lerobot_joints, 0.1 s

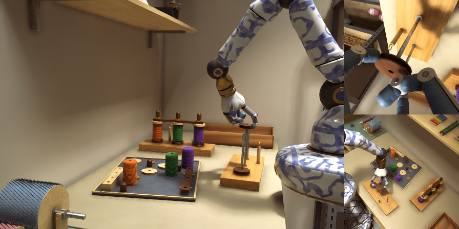R joints 5 22 -8 121 -30 58 33, 348 -178 964, -35 -40 -85, 87 -46 -15, 48, tips 0 -41 140, -18 -10 99, -28 20 147. Torso joints 552. Base. Camera 258 1121 1189, 27 -95 -14, -96 -27 2
{"j1.pos": 4.5, "j2.pos": 22.0, "j3.pos": -8.3, "j4.pos": 120.8, "j5.pos": -29.6, "j6.pos": 57.8, "j7.pos": 33.4, "grip.pos": 34, "thumb_x.pos": 0.0, "thumb_y.pos": -41.5, "thumb_z.pos": 140.0, "index_x.pos": -17.9, "index_y.pos": -10.2, "index_z.pos": 98.8, "middle_x.pos": -28.1, "middle_y.pos": 20.2, "middle_z.pos": 146.6, "t1.pos": 552.1, "forward.pos": 0.0, "left.pos": 0.0, "turn_left.pos": 0.0}

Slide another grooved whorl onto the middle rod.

{"j1.pos": 4.7, "j2.pos": 22.8, "j3.pos": -8.3, "j4.pos": 120.9, "j5.pos": -29.4, "j6.pos": 57.0, "j7.pos": 33.4, "grip.pos": 24, "thumb_x.pos": 0.0, "thumb_y.pos": -38.0, "thumb_z.pos": 139.3, "index_x.pos": -18.0, "index_y.pos": -10.2, "index_z.pos": 99.3, "middle_x.pos": -23.7, "middle_y.pos": 14.6, "middle_z.pos": 145.2, "t1.pos": 552.2, "forward.pos": 0.1, "left.pos": 0.0, "turn_left.pos": 0.0}
